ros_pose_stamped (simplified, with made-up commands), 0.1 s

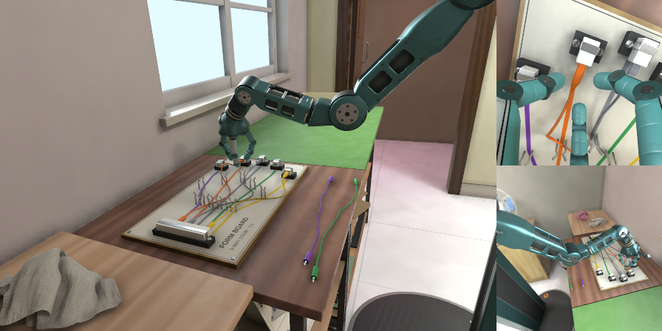R 622 131 54, 7 -15 -99, -100 -2 -7, 38, tips 0 -27 152, 23 14 152, -24 14 152. Base. Camera 11 852 400, 58 -73 -37, -80 -60 -7
pose: {position: {x: 0.6218, y: 0.1315, z: 0.0544}, orientation: {x: 0.711, y: -0.698, z: 0.080, w: 0.030}}
gripper: {position: 0.0376}
thumb: {thumb_x: 0.0000, thumb_y: -0.0269, thumb_z: 0.1523}
index: {index_x: 0.0234, index_y: 0.0135, index_z: 0.1522}
middle: {middle_x: -0.0237, middle_y: 0.0137, middle_z: 0.1522}
base: {forward: 0.0000, left: 0.0000, turn_left: 0.000}

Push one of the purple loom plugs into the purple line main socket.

pose: {position: {x: 0.6213, y: 0.1306, z: 0.0578}, orientation: {x: 0.711, y: -0.698, z: 0.080, w: 0.030}}
gripper: {position: 0.0360}
thumb: {thumb_x: 0.0000, thumb_y: -0.0258, thumb_z: 0.1518}
index: {index_x: 0.0223, index_y: 0.0131, index_z: 0.1517}
middle: {middle_x: -0.0222, middle_y: 0.0132, middle_z: 0.1517}
